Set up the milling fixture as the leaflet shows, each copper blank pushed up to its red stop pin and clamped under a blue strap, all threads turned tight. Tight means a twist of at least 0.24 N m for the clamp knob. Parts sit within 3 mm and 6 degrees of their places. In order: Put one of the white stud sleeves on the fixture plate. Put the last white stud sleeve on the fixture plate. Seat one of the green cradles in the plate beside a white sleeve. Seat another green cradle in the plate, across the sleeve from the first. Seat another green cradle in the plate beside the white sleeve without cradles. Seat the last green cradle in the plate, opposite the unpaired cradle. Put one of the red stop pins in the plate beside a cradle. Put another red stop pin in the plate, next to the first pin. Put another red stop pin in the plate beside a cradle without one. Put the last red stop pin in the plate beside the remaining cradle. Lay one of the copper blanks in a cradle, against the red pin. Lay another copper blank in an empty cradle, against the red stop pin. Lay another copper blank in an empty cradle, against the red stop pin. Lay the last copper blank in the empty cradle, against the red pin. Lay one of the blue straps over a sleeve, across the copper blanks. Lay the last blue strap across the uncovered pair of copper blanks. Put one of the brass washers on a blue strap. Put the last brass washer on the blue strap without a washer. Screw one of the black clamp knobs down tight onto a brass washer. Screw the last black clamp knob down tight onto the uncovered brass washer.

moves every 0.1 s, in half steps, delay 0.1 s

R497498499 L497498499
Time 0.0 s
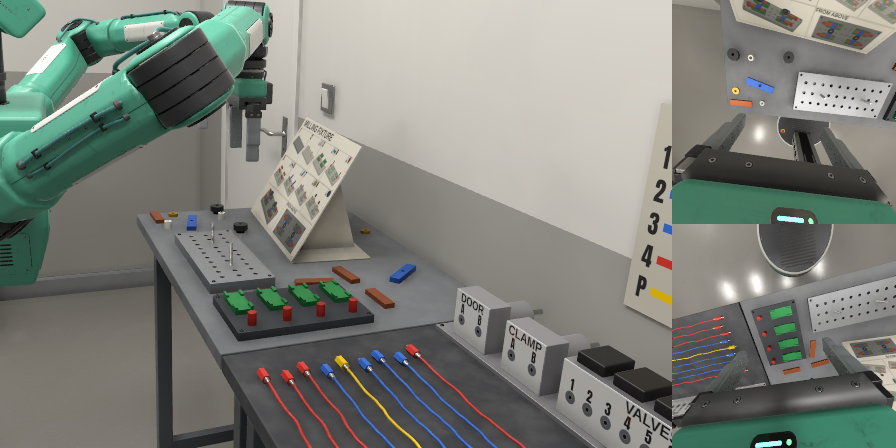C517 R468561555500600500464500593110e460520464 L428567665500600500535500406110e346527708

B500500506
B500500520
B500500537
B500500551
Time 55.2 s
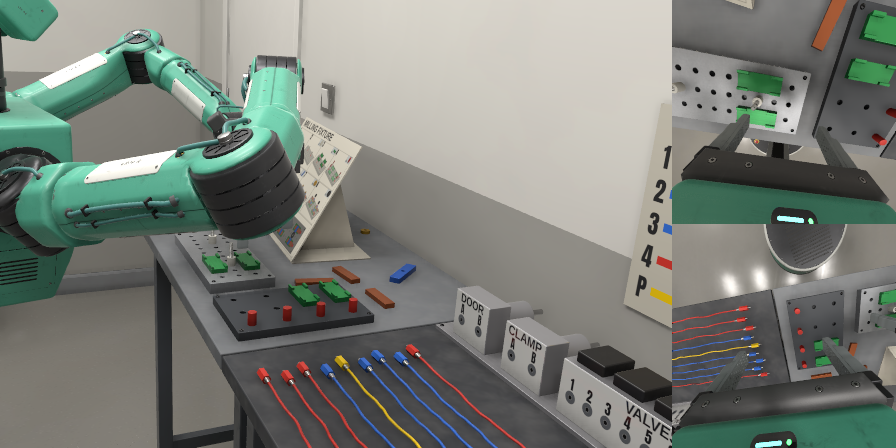C517 R484581525501600500458500591110e483544434 L462611586500600500541500409098e400529650

L572498440e558522429
L572500440e555526426
L572502440e551530423
L572510445e549536422
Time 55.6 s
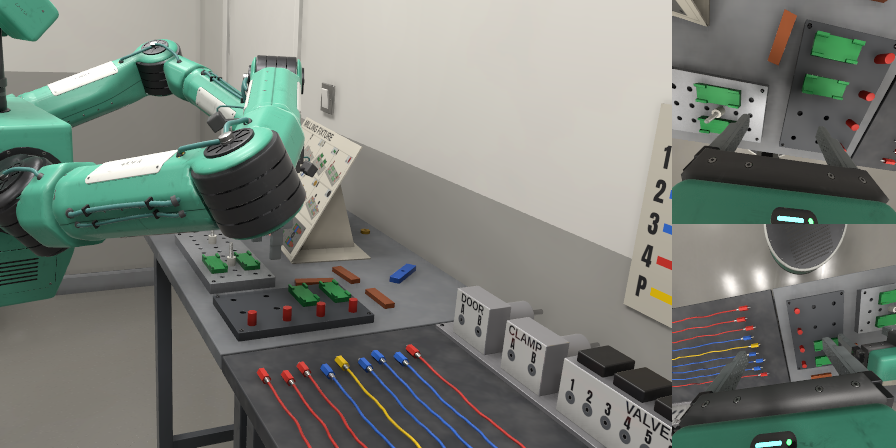C517 R484581525501600500458500591110e483544435 L481611571499600500542500409098e416535630

L570522454
L552542479
L532556503
L517548514
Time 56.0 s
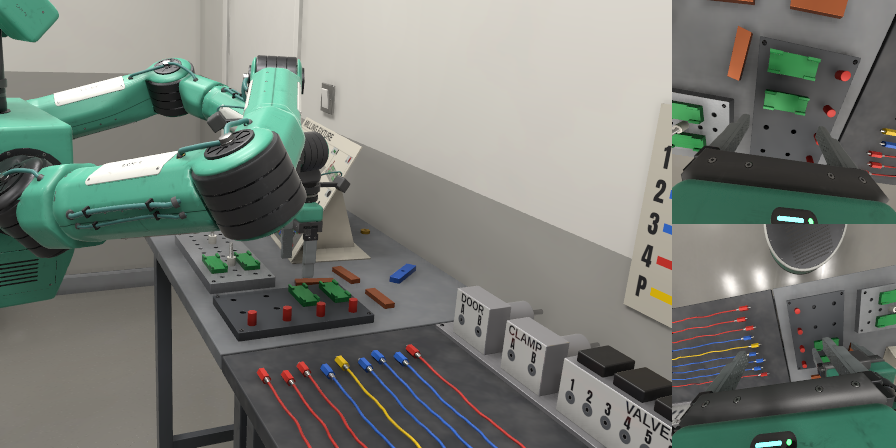C517 R484581525501600500458500591110e483544435 L494616563499600500542500409098e423543620

L510532513
L504514505501500497500
hold
hold
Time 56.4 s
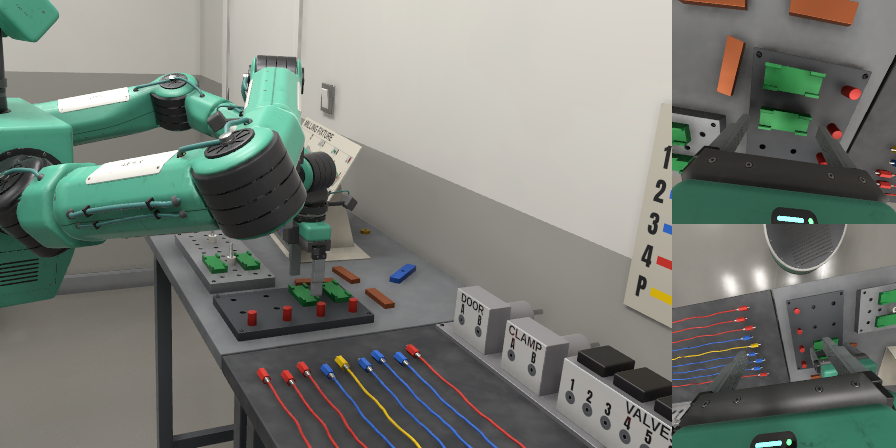C517 R484581525501600500458500591110e483544435 L497624565500600500542500409098e424548620

hold
L497498503
hold
hold
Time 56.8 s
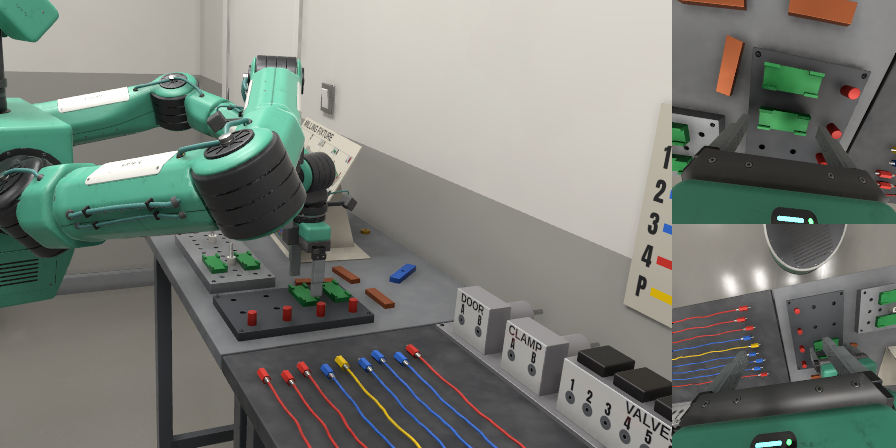C517 R484581525501600500458500591110e483544435 L497624565500600500542500409098e424548620

L496498502
hold
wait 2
L496510502e504506494
L496522500500502500500e504510494
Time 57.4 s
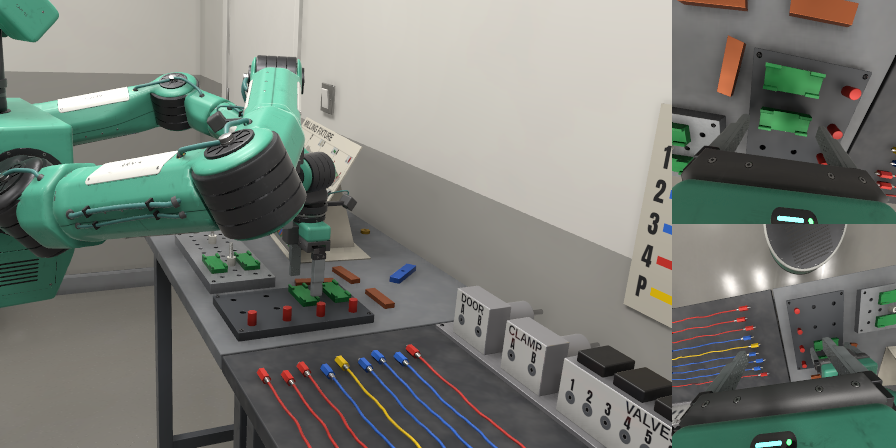C517 R484581525501600500458500591110e483544435 L497625566500600500542500409098e424548620

L496526500
L497524499
L497514499
hold
